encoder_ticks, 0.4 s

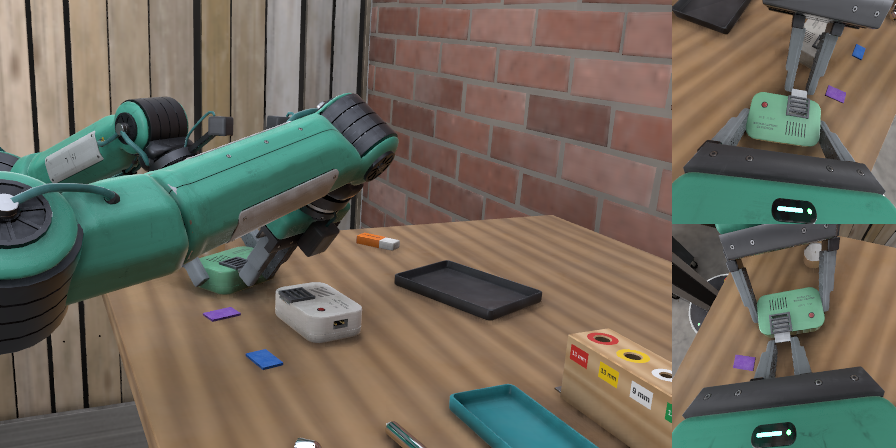R joints 65 19 -56 63 -86 99 -86, 668 -80 882, -35 47 -81, 81 59 0, 21. L joints 44 19 -47 100 -133 72 0, 644 -20 872, 40 -55 -74, -81 -58 -1, 96. Torso joints 594. Camera 491 -905 1171, 30 92 -26, 95 -30 4
2786,2269,1414,2766,1065,3178,1065,21,2546,2259,1512,3184,530,2865,2044,96,594

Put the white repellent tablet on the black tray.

2800,2272,1414,2726,1067,3190,1030,0,2545,2259,1511,3183,530,2864,2043,86,594
